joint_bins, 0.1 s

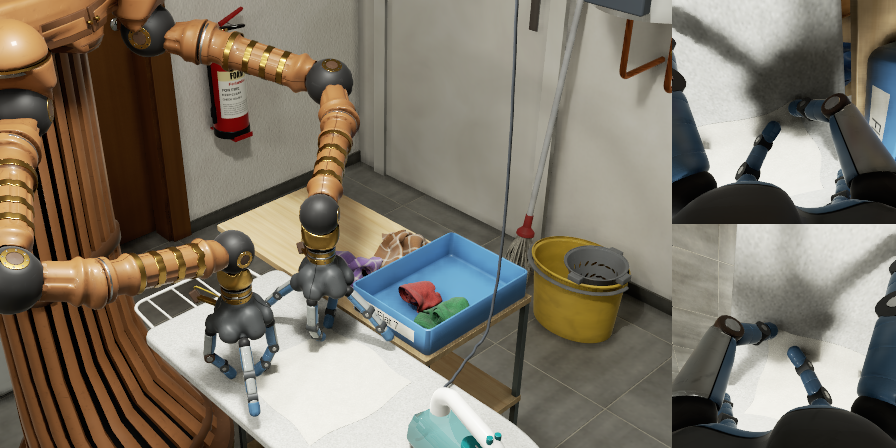R joints 63 78 -111 120 68 -78 28, 546 -277 898, 1 0 -100, 83 56 0, 29, tips 0 -25 178, 146 0 157, -3 23 179, -145 0 158. L joints 11 79 -105 86 80 -75 -12, 648 -96 897, 0 0 -100, 0 100 0, 24, tips 0 22 178, 145 0 158, -1 -21 178, -145 0 158. Torso joints 412. Base. Camera 1269 -1575 2124, -32 80 -52, 93 36 -2

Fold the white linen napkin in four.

129 128 126 131 127 128 131 42 128 128 128 128 128 128 128 128 128 128 128 128 130 128 127 133 127 128 131 41 128 128 128 128 128 128 128 128 128 128 128 128 128 128 128 128
